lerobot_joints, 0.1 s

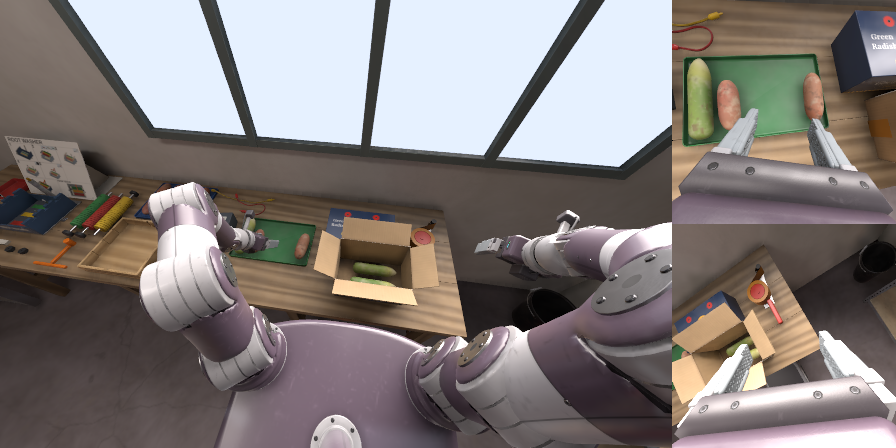R joints 41 -7 2 138 32 27 134, 331 -353 422, 45 -8 -89, -34 -94 -9, 94. L joints 36 21 61 80 98 28 35, 456 345 166, 55 -18 -82, -28 -96 2, 70. Torso joints 838. Base. Head 8 53. Camera 15 11 906, 60 8 -80, 14 -99 0
{"right_j1.pos": 41.0, "right_j2.pos": -6.8, "right_j3.pos": 2.0, "right_j4.pos": 137.7, "right_j5.pos": 31.7, "right_j6.pos": 26.8, "right_j7.pos": 134.4, "right_grip.pos": 100, "left_j1.pos": 35.7, "left_j2.pos": 21.1, "left_j3.pos": 61.1, "left_j4.pos": 79.7, "left_j5.pos": 98.3, "left_j6.pos": 28.0, "left_j7.pos": 34.5, "left_grip.pos": 75, "t1.pos": 837.5, "forward.pos": 0.0, "left.pos": 0.0, "turn_left.pos": 0.0, "pan.pos": 7.9, "tilt.pos": 52.7}

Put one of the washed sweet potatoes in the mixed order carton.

{"right_j1.pos": 40.9, "right_j2.pos": -6.8, "right_j3.pos": 2.0, "right_j4.pos": 137.8, "right_j5.pos": 31.5, "right_j6.pos": 26.7, "right_j7.pos": 134.6, "right_grip.pos": 100, "left_j1.pos": 39.8, "left_j2.pos": 27.9, "left_j3.pos": 62.5, "left_j4.pos": 70.7, "left_j5.pos": 104.4, "left_j6.pos": 26.6, "left_j7.pos": 33.0, "left_grip.pos": 75, "t1.pos": 837.5, "forward.pos": -0.1, "left.pos": 0.0, "turn_left.pos": 0.0, "pan.pos": 7.9, "tilt.pos": 52.7}
